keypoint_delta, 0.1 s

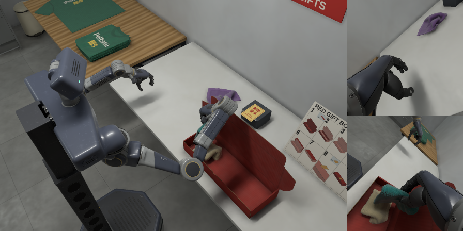R 73 1176 997, 0 100 1, -58 -1 81, 6, tips 14 32 126, 24 52 126, 6 53 126, -10 43 56, -22 42 51. L -249 1238 1354, 7 100 5, -81 9 -58, 50, tips 15 -14 124, 24 -79 125, 6 -79 125, -10 -40 66, -22 -40 59. Base. Camera 1382, -5 74 67, 100 7 0

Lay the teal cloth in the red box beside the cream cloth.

R533503451498499503504499494t502522493i497489496m500490495r500500500l500500500 L500500500t500500500i500500500m500500499r500500500l501500499 B500500500
